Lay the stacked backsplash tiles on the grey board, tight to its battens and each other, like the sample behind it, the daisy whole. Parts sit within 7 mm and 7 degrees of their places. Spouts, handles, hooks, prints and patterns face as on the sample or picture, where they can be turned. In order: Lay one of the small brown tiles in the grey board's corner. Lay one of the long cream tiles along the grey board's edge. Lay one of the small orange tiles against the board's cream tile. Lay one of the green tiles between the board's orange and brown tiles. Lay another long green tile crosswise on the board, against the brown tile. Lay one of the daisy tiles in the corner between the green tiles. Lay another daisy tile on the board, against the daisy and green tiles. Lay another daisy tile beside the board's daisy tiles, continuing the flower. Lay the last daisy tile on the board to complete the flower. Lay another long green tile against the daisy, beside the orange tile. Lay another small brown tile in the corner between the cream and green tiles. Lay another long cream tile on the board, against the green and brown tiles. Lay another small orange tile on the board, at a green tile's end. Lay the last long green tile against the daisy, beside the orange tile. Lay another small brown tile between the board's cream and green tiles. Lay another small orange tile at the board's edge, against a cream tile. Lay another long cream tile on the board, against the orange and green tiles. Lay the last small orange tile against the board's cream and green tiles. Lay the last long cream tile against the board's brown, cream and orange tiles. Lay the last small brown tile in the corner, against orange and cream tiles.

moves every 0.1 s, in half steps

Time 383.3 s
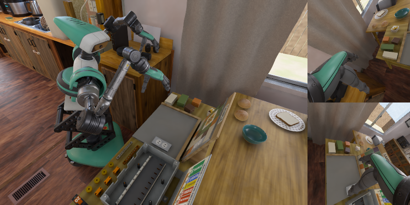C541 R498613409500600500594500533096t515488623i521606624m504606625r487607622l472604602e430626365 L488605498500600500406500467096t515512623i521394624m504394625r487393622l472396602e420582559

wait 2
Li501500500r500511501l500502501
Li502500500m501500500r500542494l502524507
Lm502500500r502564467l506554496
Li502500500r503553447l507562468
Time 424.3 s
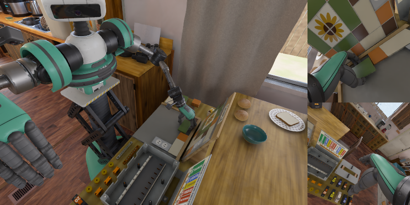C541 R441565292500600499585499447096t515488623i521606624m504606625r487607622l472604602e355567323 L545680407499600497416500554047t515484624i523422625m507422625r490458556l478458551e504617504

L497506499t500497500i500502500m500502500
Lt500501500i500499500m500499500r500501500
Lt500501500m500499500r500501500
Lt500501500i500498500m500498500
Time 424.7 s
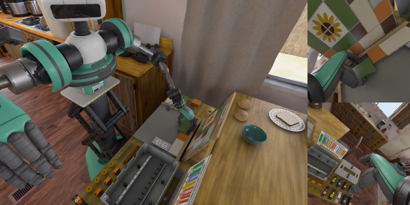C541 R441565292500600499585499448096t515488623i521606624m504606625r487607622l472604602e355567323 L545680407500600499416500554050t515486624i524421625m507421626r490458556l478458551e504617503

Lt500501500i500498500m500498500
Lt500501500
hold
L500500500499500498500r500502503l501502503
L497496503495500489500r500501506l501502505
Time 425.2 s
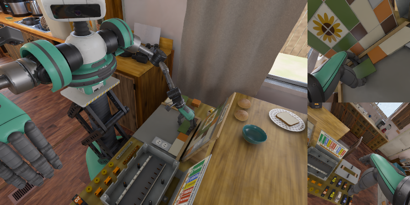C541 R441565292500600499585499448096t515488623i521606624m504606625r487607622l472604602e355567323 L545680407501600499416501554053t515487624i524419625m507419626r490460558l479460553e504617503

L495490504489498479500l500501504
L498490501486500478500r500500504l500500502
L504492494489500483500l500500502
L515498489494500492500r500500502
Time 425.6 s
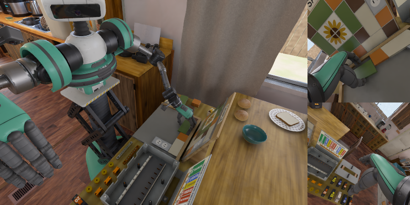C541 R441565292500600499585499448096t515488623i521606624m504606625r487607622l472604602e355567323 L546678406515599491417517552053t515487624i524419625m507419626r490460563l478460556e501618507

L522500484r500500502
L522500486r500500502l500500502
L514498492r500500502
L507498497
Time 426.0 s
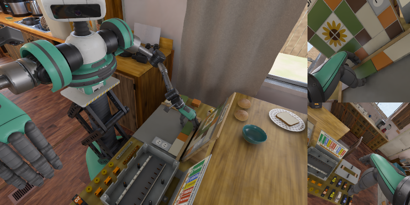C541 R441565292500600499585499448096t515488623i521606624m504606625r487607622l472604602e355567323 L550678404515598491417517552053t515488624i524419625m507419626r490460565l478461559e502619504

Ll501500501
hold
hold
L493500505t501499500
L488496507
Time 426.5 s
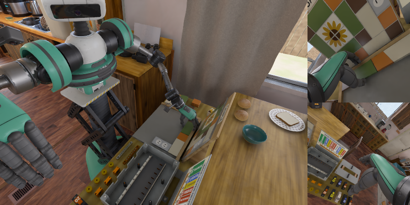C541 R441565292500600499585499448096t515488623i521606624m504606625r487607622l472604602e355567323 L549678404515598491417518552054t515488624i524419625m507419626r490460566l479461559e502619504

L490488507
L497480508
L500476522
L502478540503498501500t500502500i500498500m500498500
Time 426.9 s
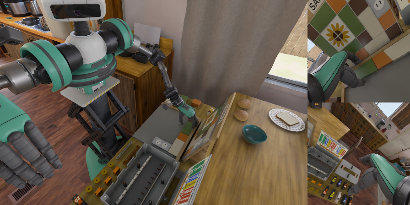C541 R441565292500600499585499448096t515488623i521606624m504606625r487607622l472604602e355567323 L548675406515598490417518552053t515487624i524419625m507419626r490460566l479461559e502617507

L502484566504496505500e500462552
L504490585503494507500
L505494600503494507500
L505498604504494509500
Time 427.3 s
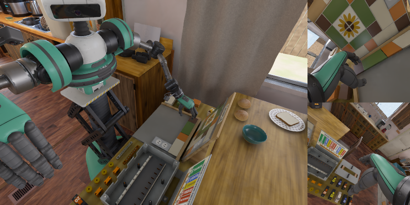C541 R441565292500600499585499448096t515488623i521606624m504606625r487607622l472604602e355567323 L549672423512599493414513550056t515489624i524418625m507417626r490460566l479461559e500609520

L504498607506494508500
L505498609506494508500
L505500609506494508500
L507500608504494509500
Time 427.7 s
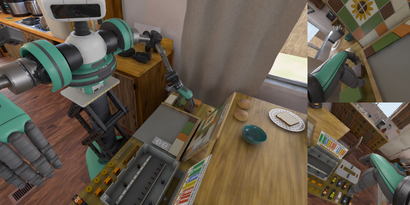C541 R441565292500600499585499448096t515488623i521606624m504606625r487607622l472604602e355567323 L549672446506600497412507546057t515489624i524418625m507417626r490460566l479461559e495595533

L505502604504494509500
L504504598503494507500
L504506572502496506500
L502508547503496503500
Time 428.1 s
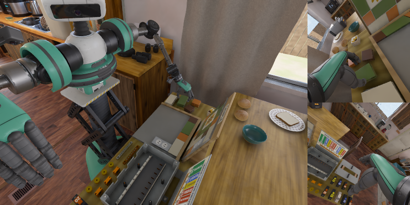C541 R441565292500600499585499448096t515488623i521606624m504606625r487607622l472604602e355567323 L550673465501600499410501543057t515489624i524418625m507417626r490460566l479461559e491582540

L500506522
L500502506501500502500
L500500500
hold
